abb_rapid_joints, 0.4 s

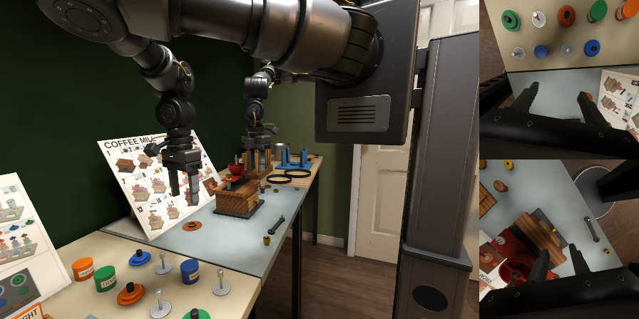R joints 102 -5 -110 110 -67 5 127, 394 15 1035, 0 0 -100, -97 24 0, 38. L joints 108 53 -123 127 -69 -2 64, 408 351 1031, 0 0 -100, 99 -11 0, 76. Torso joints 854. Base. Camera -33 698 1227, 58 -79 -19, -81 -59 -4
T_ROB_R: MoveAbsJ [102.4,-4.9,-109.5,109.9,-66.5,4.7,127.4], vmax, fine, tool0;
T_ROB_R: g_MoveTo 38.3;
T_ROB_L: MoveAbsJ [108.1,53.1,-122.6,126.9,-69.1,-1.8,64.2], vmax, fine, tool0;
T_ROB_L: g_MoveTo 76.3;
Set_torso [854.0];
Set_base [0.0,0.0,0.0];

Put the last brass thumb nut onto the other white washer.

T_ROB_R: MoveAbsJ [101.6,7.9,-118.4,117.9,-61.0,-1.8,85.5], vmax, fine, tool0;
T_ROB_L: MoveAbsJ [108.0,53.0,-122.6,126.8,-69.0,-1.8,64.2], vmax, fine, tool0;
